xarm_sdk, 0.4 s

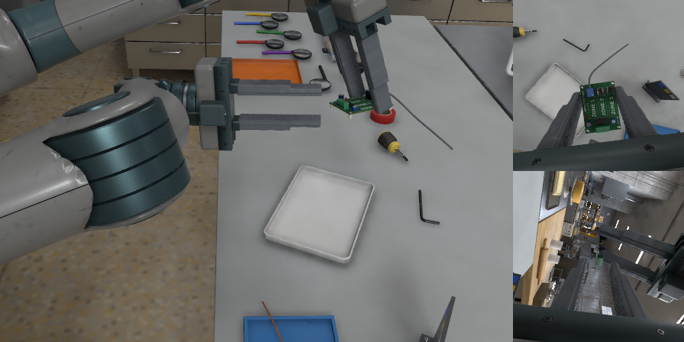R 619 263 289, 100 1 9, -9 15 98, 36. L 700 289 299, 40 2 -92, 49 -85 19, 54. Camera 585 -378 652, -5 79 -61, 99 10 4
right.set_servo_cartesian([619.4, 263.4, 288.9, 84.9, 8.8, 89.5])
right.set_gripper_position(238)
left.set_servo_cartesian([699.7, 288.7, 298.6, 168.2, -20.5, 33.8])
left.set_gripper_position(357)

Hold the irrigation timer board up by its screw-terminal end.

right.set_servo_cartesian([624.4, 265.4, 288.8, 84.7, 9.1, 89.5])
left.set_servo_cartesian([699.4, 288.4, 298.8, 168.1, -20.5, 34.1])
left.set_gripper_position(292)
